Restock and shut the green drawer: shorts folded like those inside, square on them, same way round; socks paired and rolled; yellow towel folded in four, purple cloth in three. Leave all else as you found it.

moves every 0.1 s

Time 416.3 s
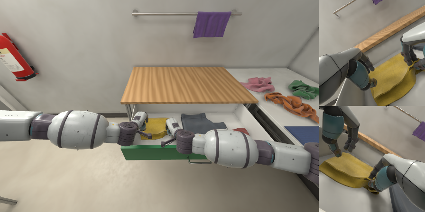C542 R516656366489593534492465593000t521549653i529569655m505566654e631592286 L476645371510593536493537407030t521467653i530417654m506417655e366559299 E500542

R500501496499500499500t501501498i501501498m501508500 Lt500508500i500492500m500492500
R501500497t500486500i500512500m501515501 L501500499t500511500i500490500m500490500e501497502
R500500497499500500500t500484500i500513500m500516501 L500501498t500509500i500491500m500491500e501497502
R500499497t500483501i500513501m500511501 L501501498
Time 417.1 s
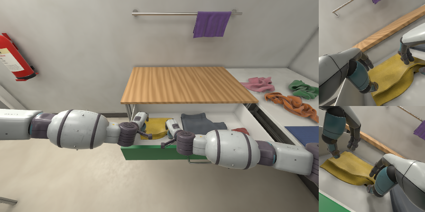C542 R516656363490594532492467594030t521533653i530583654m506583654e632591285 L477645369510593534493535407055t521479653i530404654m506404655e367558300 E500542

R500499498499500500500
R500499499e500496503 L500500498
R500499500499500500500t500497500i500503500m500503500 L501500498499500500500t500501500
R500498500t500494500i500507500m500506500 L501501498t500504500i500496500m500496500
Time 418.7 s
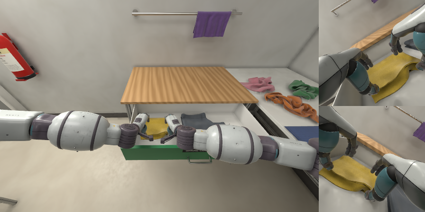C542 R516649365490594531492468594069t521513653i530603655m506603654e632588288 L478646366510594533493533406070t521487653i530397654m506397655e367559300 E500542

R500492504501500500500
R500494503 L501500499499500501500
R500498501
Re499497502 L500500500500500500500
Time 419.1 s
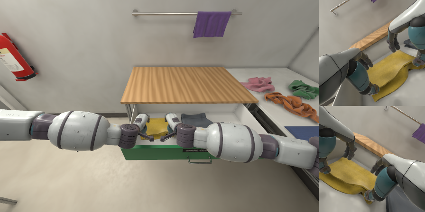C542 R516646367490594532492467594069t521513653i530603655m506603654e632587288 L478646366509594532493533406070t521487653i530397654m506397655e367559300 E500542

hold
hold
hold
hold
L501499500
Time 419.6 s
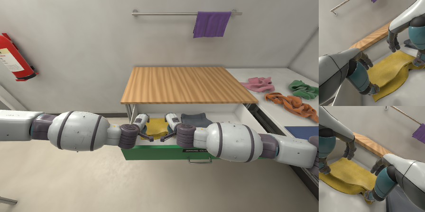C542 R515646367490594532492467594069t521513653i530603655m506603654e632586288 L478646366510594532493533406070t521487653i530397654m506397655e367559300 E500542

hold
hold
hold
R505505502 L503505500
R509509505 L505510500
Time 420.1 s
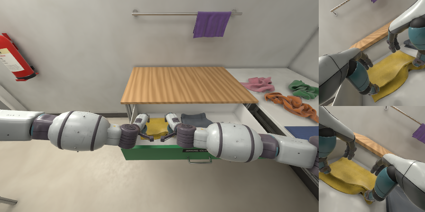C542 R516647367490594532492467594069t521513653i530603655m506603654e633587288 L479647366510594532493533406070t521487653i530397654m506397655e368560301 E500542

R510511506 L506512499e507506505
R508509505 L506510500
R506509503 L504509500
R504508502 L502509500
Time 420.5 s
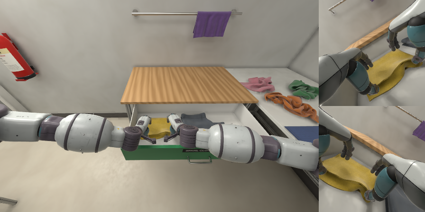C542 R520651369490594532492467594069t521513653i530603655m506603654e634587286 L481651366510594532493533406070t521487653i530397654m506397655e370562302 E500542

R502509501 L501508499
R501509500 L500508500
R500509500e498501501 L500507500
R500508500 L500507500
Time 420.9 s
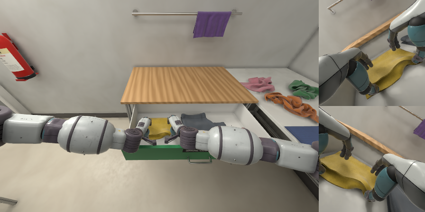C542 R520655369490594532492467594069t521513653i530603655m506603654e634588285 L481655366510594532493533406070t521487653i530397654m506397655e371565302 E500542

R500505500 L500506500
R500504499 L500504500
R500502501 L500501501
Lt501500500
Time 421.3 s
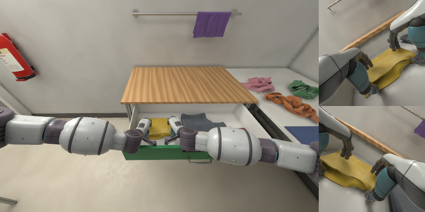C542 R520657369490594532492467594069t521513653i530603655m506603654e633589285 L481656366510594532493533406070t521487653i530397654m506397655e371566302 E500542

R500500502 L500500503e501497502
R499499503 L500500504e502496503
R500499504 L500500505
R500500504 L500501504
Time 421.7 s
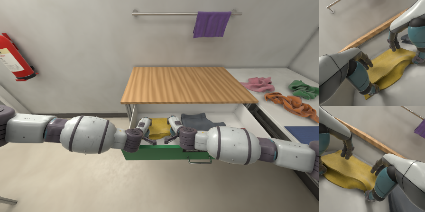C542 R520657370490594532492467594069t521513653i530603655m506603654e633589286 L481656367510594532493533406070t522487653i530397654m506397655e372565303 E500542

R500500503 L500500505
R500500503 L500500505
R500500503 L499500505
R500500503 L500500504
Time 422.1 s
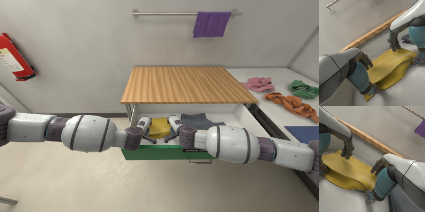C542 R520657372490594532492467594069t521513653i530603655m506603654e633589286 L481656369510594532493533406070t522487653i530397654m506397655e372565303 E500542

R500499502 L500499504
R500499502 L500499504
R500499503 L500499504
R500499503 L500499504
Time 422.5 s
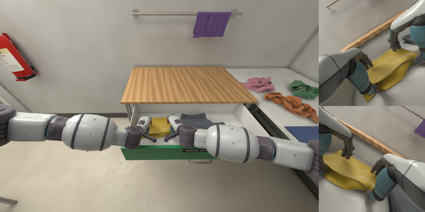C542 R520656373490594532492467594069t521513653i530603655m506603654e632589287 L481656371510594532493533406070t522487653i530397654m506397655e372565304 E500542

R500499503 L500498504
R500499503 L500498503
R500499502 L500499502
hold
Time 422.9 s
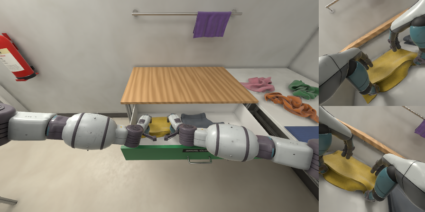C542 R520656374490594532492467594069t521513653i530603655m506603654e632589287 L481656372510594532493533406070t522487653i530397654m506397655e373564304 E500542

hold
hold
R500499500 L500499500
R500497499 L500497500
R501495499 L500495499
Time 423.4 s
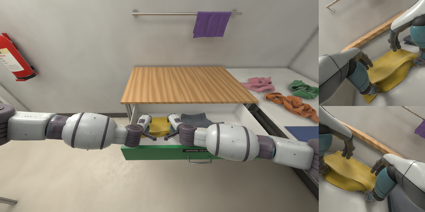C542 R520655373490594532492467594069t521513653i530603655m506603654e632588287 L481655372510594532493533406070t522487653i530397654m506397655e372564304 E500542

R501494499 L500494499e498493501
R500492498 L500492498
R500491497t500504500i500498500m500498500 L500491498t500498500i500502500m500502500
R501489497498500500500t500505500i500495500m500495500e503491503 L500490497499500500500t500495500i500505500m500504500
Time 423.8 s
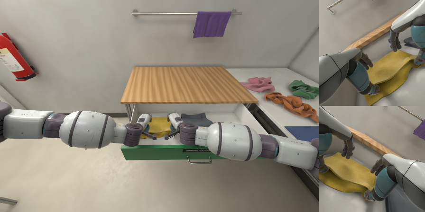C542 R521652372490594532492467594067t521514653i530602655m506602654e633587287 L481651371510594532493533406068t522487653i530398654m506398655e372562304 E500542

R502488496497500500500t500508500i500496500m500498500e504488503 L499488496497500500500t500492500m500503499
R505485494497500499500t500501500i500499500e507487500 L498485494497500500500t500499500i500501500m500501500
R508483490497500499500t500501500i500498500m500499500e510487497 L498482492497501501500t499500500i500501500m500501500
R511480489497500500500t500499500i500499500m500498500e513485494 L497481489497501501500t500501500
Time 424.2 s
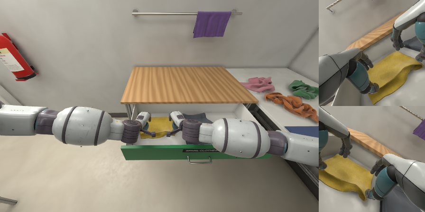C542 R523645369490596528492471595060t521518653i530598655m506600654e636582287 L481645368509596528492529405062t521483653i530401654m506401655e370557303 E500542

R512479487497500500500e514483493 L496478488497500500500
R514476486497500499500 L495477487497500500500t500499500
R513477486497499499500 L496477487497500501500
R509485491 L497485491e494488497
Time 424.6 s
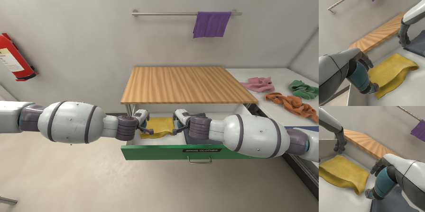C542 R529636363491597524491475596060t521518653i530598655m506598654e643575283 L479635363509596525492525404061t521482653i530402654m506401655e365551300 E500542

R503494497499500500500 L499495497499500500500e499493500
hold
hold
hold
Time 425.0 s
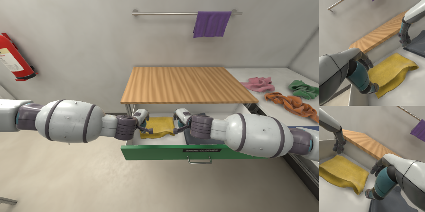C542 R529635363491597524491476597060t521518653i530598655m506598654e644574282 L478635362509597524492525403061t521482653i530402654m506401655e365549300 E500542

hold
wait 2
R500500500
hold
hold
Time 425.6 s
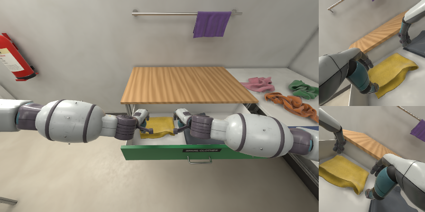C542 R529635363491597524491476597060t521518653i530598655m506598654e643574282 L478635362509597524492525403061t521482653i530402654m506401655e365549300 E500542

R500479502504503498500t500503500i500496500m500497500 L501478502504497502500t500497500i500503500m500504500
R499459505508506497500t500505500i500495500m500493500e496491510 L501458505508494504500t500493500i500507500m500507500e506485507
R498451506510507496500i500495500m500495500e493489514 L502451507509493504500t500490500i500505500m500505500e509481510
R499456507510507496500t500504500i500495500m500495500e491492514 L502457508510493504500t500496500i500505500m500505500e511484511
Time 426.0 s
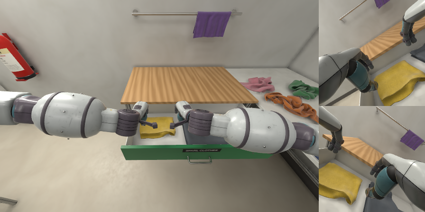C542 R529619365497594535497465594050t521522653i530593655m506593654e642571286 L479619365503594535499535406047t522475653i530407655m506407655e367544303 E500542

R500463510512505497500t500503500i500495500m500495500e494495509 L502463509512495503500t500497500i500505500m500505500e508490508
R501467512514502499500t500503500m500496500e499497503 L502468511514498502500i500502500m500502500e505495504
R503472513515501500500t500503500e502499498 L503472513516500501500t501489498i500507499m500504499e503498504
R504474514516500500500t500499500e503500497 L504474514516500500500t500498500i500501500m500501500e506500503
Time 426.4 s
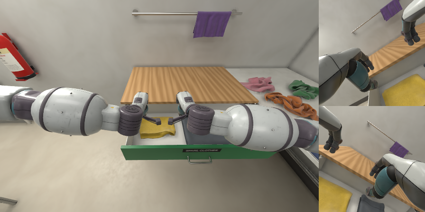C542 R530605371499585553500447585042t522526653i530589655m506588654e641570287 L480605371500585553501553415037t522469653i530413654m506411654e369541305 E500542

R505476516516500500500t500503500i500496500m500498500e503501496 L505476516516500500500t500496499i500504499m500503499e506501505
R505478517516500500500t500500501i500499500m500500501e502502496 L506478518516500501500t499504501i500498501m500500501e507502507
R506479518516500500500t500501500m500499500 L506479519516500501500e509503507
R506480519516500500500t500501500i500502500m500501500 L506480520516500500500e509503507
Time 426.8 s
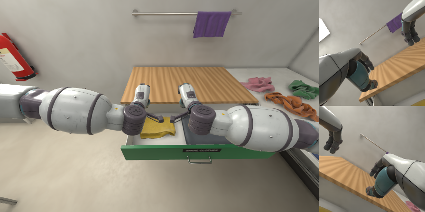C542 R532595379500571571500429571041t522526653i530587655m506588655e642570286 L482594379499571571500571429039t521472653i530412655m506412655e372542307 E500542

R506481520517500500500 L505481520516500500500e509502507
R505480520517500500500 L505480519517500500500
R504481519517500500500 L505480519517500500500
R504481519518500500500 L504481520518500500500e510506507
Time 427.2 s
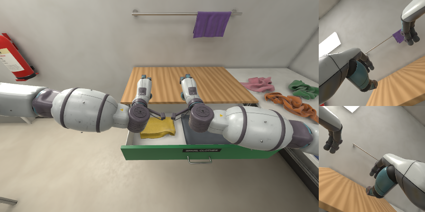C542 R534585388500552586500414552041t522527653i530588655m506588655e642572285 L484585388499552585500585448040t521472653i530411655m506412655e376543310 E500542

R504481520518500500500 L504481520518500500500e511503508
R504481521518500500500 L504481520518501500500e513503508
R504481521518500500500 L504481521519501500500e512503508
R504482521519500500500 L503481522519500500500e514504509
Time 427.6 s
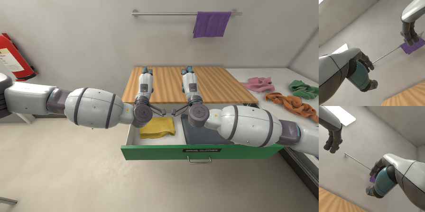C542 R536575397500528596500404528041t522527653i530588655m506588655e640575287 L486575397500527596500596473040t521472653i530412655m506412655e381544313 E500542

R503483522519500500500 L503482522518500500500e515505509
R503483523518500500500 L504482523518500500500e517504510
R503483523518500500500 L504483523518500500500e517504510
R503483524518500500500e485503515 L504483524518500500500e518505510
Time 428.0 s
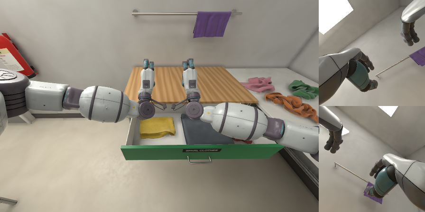C542 R537567407500502600500400502041t522527653i530588655m506588655e635577291 L487566407500501600500600499040t521472653i530412655m506412655e388546317 E500542

R504483524518500501500e483502516 L503483524518500500500e520505510
R503483525518500501500e480502517 L503483525518500500500e522504511
R503484525518500500500 L503484525518500500500e524505511
R502484526518500500500 L503484525517501500500e522514509
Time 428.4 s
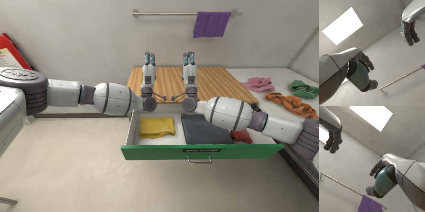C542 R538559416500478598500402478041t522527653i530588655m506588655e626578298 L488559416500478598500598522040t521472653i530412655m506412655e397548322 E500542

R503485526517500500500 L503485526517501500500e522521507
R502485525516500500500 L502485525516500500500
R501491516510501500500 L502491515510500500500
L501497505504500500500
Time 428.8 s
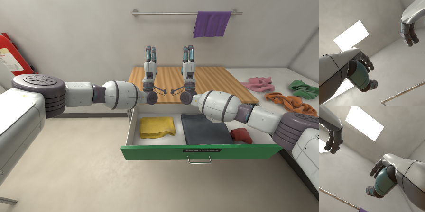C542 R539553425500457590500410457041t522527653i530588655m506588655e616578306 L489553425500458591500591542040t521472653i530412655m506412655e406554324 E500542

R501499499
hold
hold
hold
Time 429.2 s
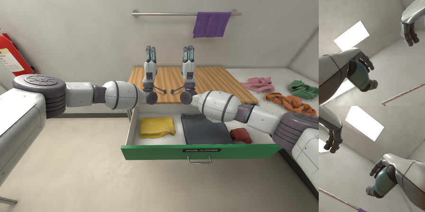C542 R540553425501458591500409458041t522527653i530588655m506588655e616579306 L489553425500457590500590543040t521472653i530412655m506412655e406555325 E500542

R500502502 L500501501
L500500501
R500501500 L500500501
hold
hold
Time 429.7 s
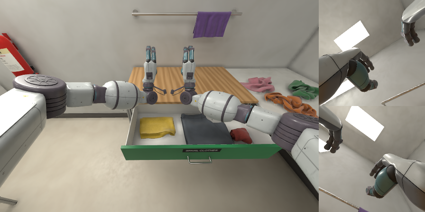C542 R540553425501458591500409458041t522527653i530588655m506588655e616579306 L489553426500457591500591543040t521472653i530412655m506412655e407555325 E500542

hold
hold
B502497500
B506493500
B509490500
